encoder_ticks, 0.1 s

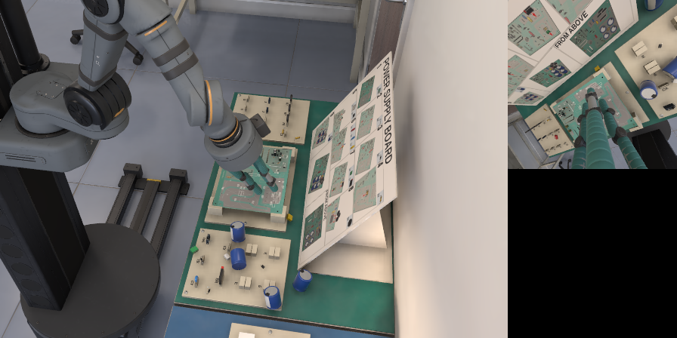R joints 17 4 14 132 39 32 -75, 559 -73 877, 35 23 -91, 13 -97 -19, 27. Torso joints 670. Base. Camera 655 -861 1775, -10 67 -73, 99 15 0
2239,2096,2206,3545,2487,2411,1192,27,670,0,0,2048

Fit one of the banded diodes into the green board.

2309,2101,2201,3617,2709,2430,962,27,670,0,0,2048
